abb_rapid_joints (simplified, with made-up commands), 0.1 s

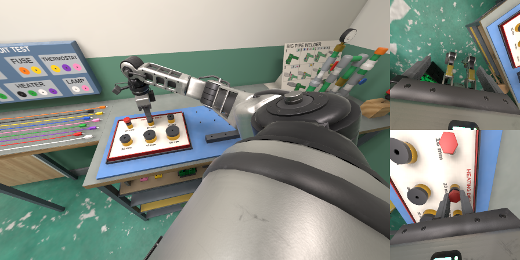R joints 60 41 -49 77 -117 103 148, 525 -304 838, 0 0 -100, 83 -56 0, 24. L joints 116 40 -86 111 116 -102 74, 361 136 1057, 0 0 -100, 0 -100 0, 110. Torso joints 340. Base. Head -53 46. Camera 88 -65 1214, 42 -56 -72, -80 -60 0
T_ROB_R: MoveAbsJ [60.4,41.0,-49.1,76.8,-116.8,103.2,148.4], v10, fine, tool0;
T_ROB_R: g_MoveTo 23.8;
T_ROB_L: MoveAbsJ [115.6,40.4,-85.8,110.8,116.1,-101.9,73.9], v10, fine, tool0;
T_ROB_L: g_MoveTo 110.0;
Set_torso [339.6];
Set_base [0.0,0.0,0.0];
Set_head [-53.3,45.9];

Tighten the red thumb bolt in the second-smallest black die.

T_ROB_R: MoveAbsJ [60.4,40.9,-49.1,76.7,-116.8,103.2,148.5], v10, fine, tool0;
T_ROB_R: g_MoveTo 0.0;
Set_base [-0.1,0.0,0.0];
Set_head [-53.2,45.8];
